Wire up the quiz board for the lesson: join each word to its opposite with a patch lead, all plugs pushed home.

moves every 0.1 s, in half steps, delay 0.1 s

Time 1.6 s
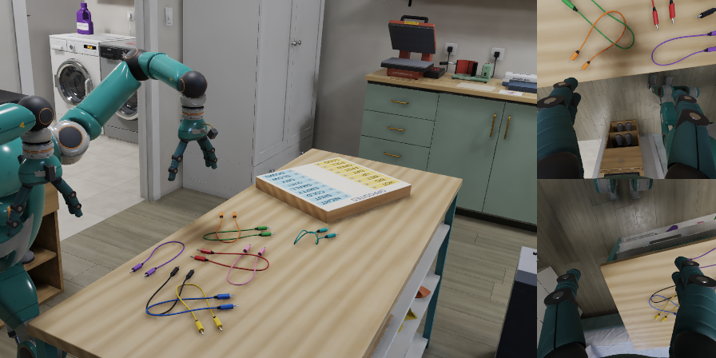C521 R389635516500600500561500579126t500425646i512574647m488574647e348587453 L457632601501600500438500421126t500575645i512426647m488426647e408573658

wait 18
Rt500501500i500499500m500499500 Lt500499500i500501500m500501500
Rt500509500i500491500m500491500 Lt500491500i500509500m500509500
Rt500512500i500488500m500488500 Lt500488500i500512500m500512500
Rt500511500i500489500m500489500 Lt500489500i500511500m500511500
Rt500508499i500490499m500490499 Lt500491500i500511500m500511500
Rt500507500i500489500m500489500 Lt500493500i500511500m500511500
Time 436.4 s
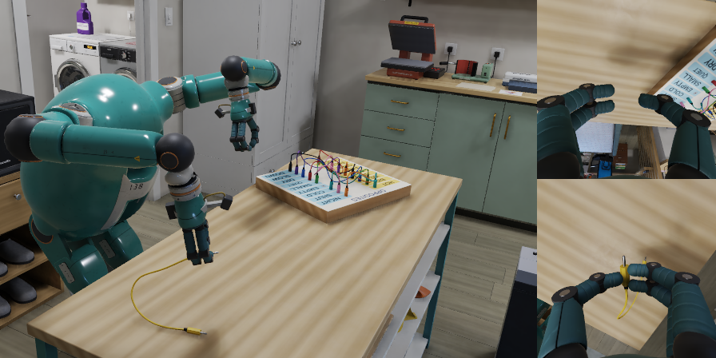C521 R479636492526596513512510401006t500487630i512509631m488510631e390584501 L495622624524597490538500592029t500524630i512478631m488478631e504583699

R480412501485424462500t500510494i500491495m500492495
R480412501479424461500
R482412502477426459500t500511493i500490494m500491494
R484416500475430458500
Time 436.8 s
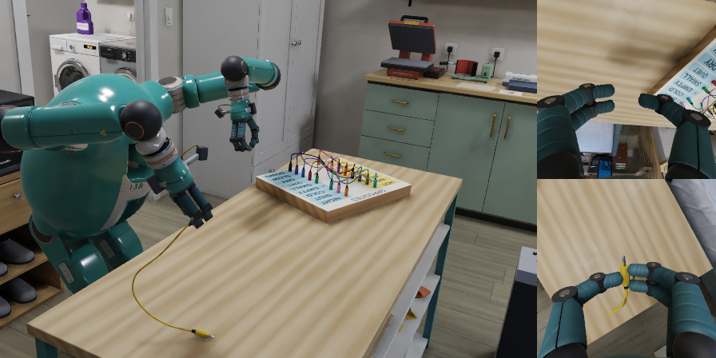C521 R475616493543588522564488424006t500487630i512509631m488510631e380581502 L494623624524597490538500592029t500524630i512478631m488478631e504583699

R484418500472432456500t500512492m500490494
R487420504468436455500
R492422511468442455500t500513492i500489494
R502426529467446457500
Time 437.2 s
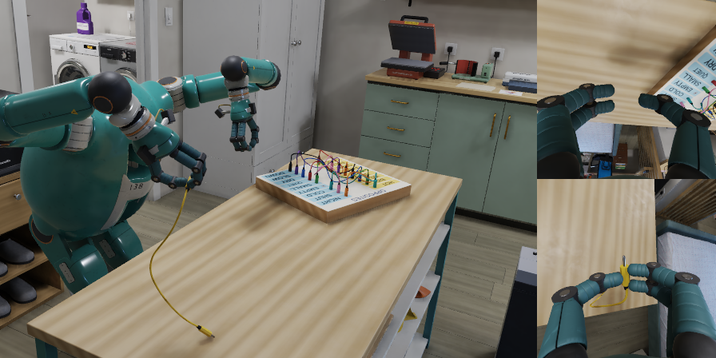C521 R472598493557577530582452469006t500487630i512509631m488510631e373579502 L495623624524597490538500592029t500524630i512478631m488478631e504583699

R508430543465450457500t500514491i500488493m500489493
R516436563467454459500
R520442577469460462500t500515490i500487492m500488492
R526448590470466464500
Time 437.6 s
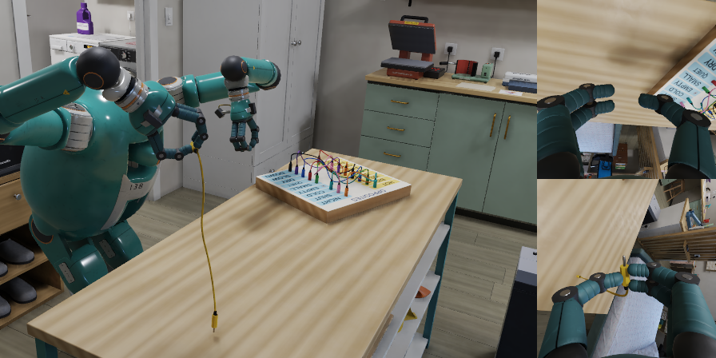C521 R474582503567565536565425513005t500487630i512509631m488510631e370578503 L495623624524597490538500592029t500524630i512478631m488478631e504583699

R531454603474472468500
R536464622477476473500t500516489m500487492e514490502
R539472634481482477500
R540484642490490487500
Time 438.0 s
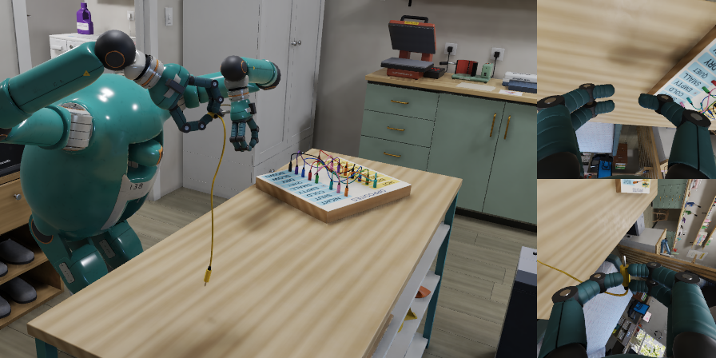C521 R480572525574555539540418541005t500487630i512509631m488510631e371576503 L494623624524597490538500592029t500524630i512478631m488478631e504583699

R540496640
R538498628
R533500613e571482509
R529500599e563476514
